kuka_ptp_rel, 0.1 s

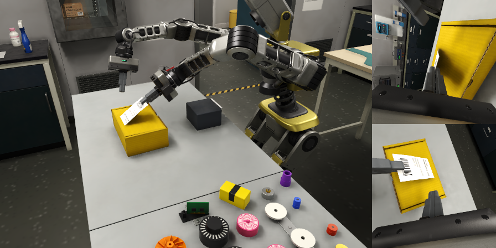R joints 105 21 -104 47 -53 68 -68, 646 -111 166, 25 47 -85, 97 -7 24, 0. L joints 119 1 -125 93 -126 65 23, 583 -15 141, 87 5 -50, -50 -3 -87, 0. Torso joints 346. Base. Camera 764 967 623, -29 -81 -51, -94 35 -2

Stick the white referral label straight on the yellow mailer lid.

R: PTP_REL {A1 -0.10, A2 -0.54, A3 0.00, A4 0.20, A5 -0.19, A6 -0.43, A7 0.66}
L: PTP_REL {A1 -0.20, A2 -0.14, A3 -0.06, A4 0.26, A5 -0.27, A6 0.25, A7 0.46}
